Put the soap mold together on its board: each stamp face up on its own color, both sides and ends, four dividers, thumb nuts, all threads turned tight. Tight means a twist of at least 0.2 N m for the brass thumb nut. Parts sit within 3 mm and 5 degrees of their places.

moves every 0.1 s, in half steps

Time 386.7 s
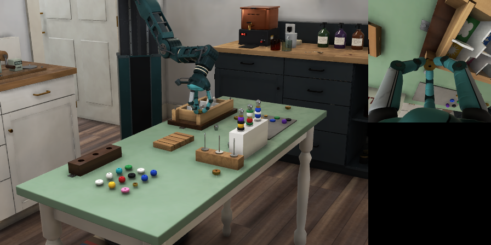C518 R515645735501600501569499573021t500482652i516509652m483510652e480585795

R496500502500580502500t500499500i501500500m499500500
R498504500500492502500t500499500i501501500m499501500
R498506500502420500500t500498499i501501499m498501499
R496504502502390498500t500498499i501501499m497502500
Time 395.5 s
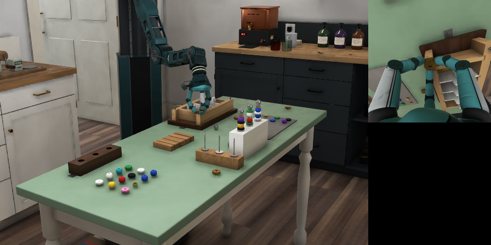C518 R515645735499600501481499598026t500478652i519511652m483510651e468596804

R494502497500558498500t500511495i485491492m514492492
R496500498500604500500i486492493
R496500498500616502500
R496500498500618502500i487493494m513492493
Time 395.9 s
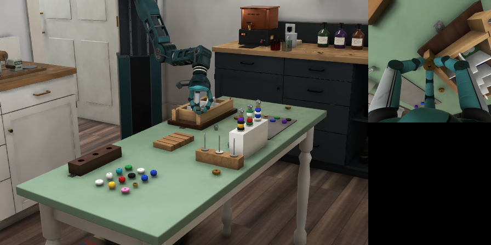C518 R515645735501600501523499597021t500481651i516509650m485509650e474592801

R496498500500618502500t500507497i490494495m511494495
R494498499500614502500t500503499i496498498m504498498
R494498501500606502500t500499500i500500499m499500500
R492496503500572502500i500500499
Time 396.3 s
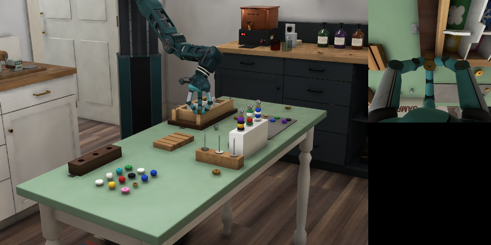C518 R515645735500600500589500546022t500480651i517510651m485509651e484579790

R492496503500528500500i499500500
hold
hold
R496500502500456498500m502499499
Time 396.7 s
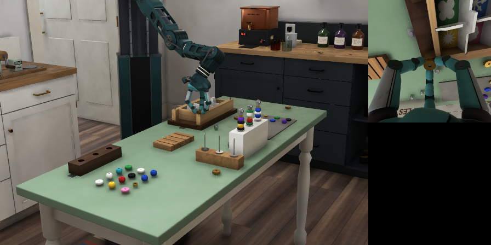C518 R515645735500600500597500525024t500479651i518510651m483510651e486576788

R498502502500410498500i498499499
R496504502500390500500
R496502500500386500500t500501500
R496502500500384500500i497498499
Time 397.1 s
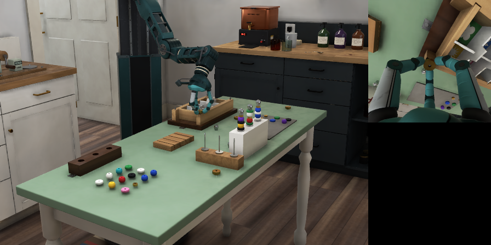C518 R515645735500600501553499585024t500479651i518510651m484509651e477589799

R496502500500384498500t500499501i499500500m499500501
R494502499500384498500t500503499i494497498m505497498
R496502498500396500500t500508497i488493495m511494495
R496502498500472500500t500510496i485492493m514492493
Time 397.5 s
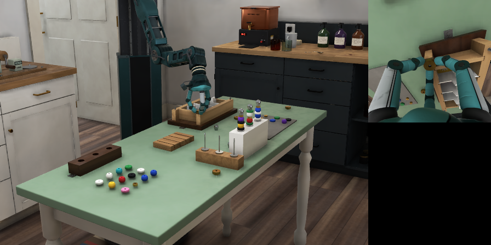C518 R515645735499600501472499596022t500480651i517510651m485509651e468596804

R496502500500560498500t500509496
R498502500500604500500
R498502500500616500500
R498500500500618500500
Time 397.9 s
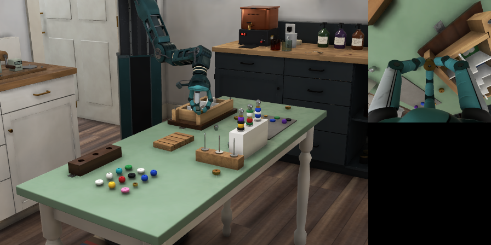C518 R515645735501600501533499594021t500481651i517510651m485509651e474592801

R498500500500618502500t500507497i490494495m510494495
R496500500500614502500t500503499i496498498m504498498
R494498501500604502500t500499500i501500500m499500500
R494498501502536502500
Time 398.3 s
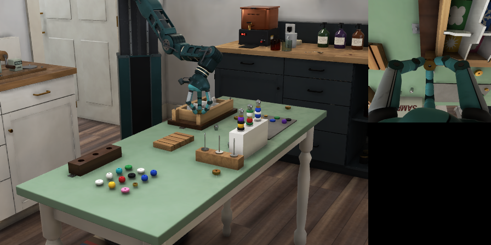C518 R515645735501600499592499538023t500480651i518510651m484509651e484580791

R496500502502452500500
R498502502502402500500
R496502502500386500500
R496500502500384500500
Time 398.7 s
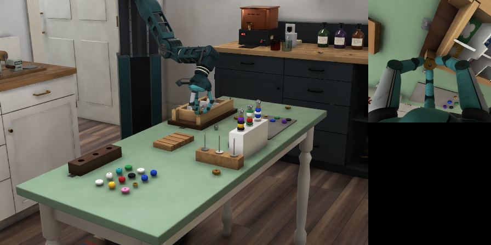C518 R515645735500600501556499583024t500479651i519511652m484509651e478589798

R494502501500384500500t500497502i501501501m498501502
R496502500500384498500t500498501i500500501m499501501
R496502500500390498500t500504499i494496498m505497498
R496502498500456500500t500511495i486492493m513492493
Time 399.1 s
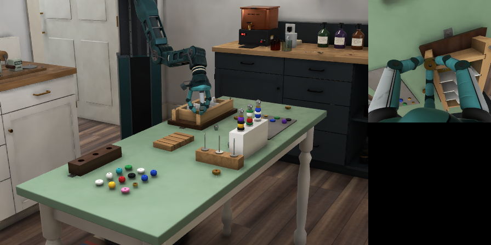C518 R515645735500600501474499597026t500478652i519511652m483510652e468596804

R494502497500546500500t500513495i483490491m515491492
R496502500500598500500t500508496i487492493m513493493
R498500498500614500500t500507498i489494495m511494495
R498500498500618500500t500508497i488493494m512493494
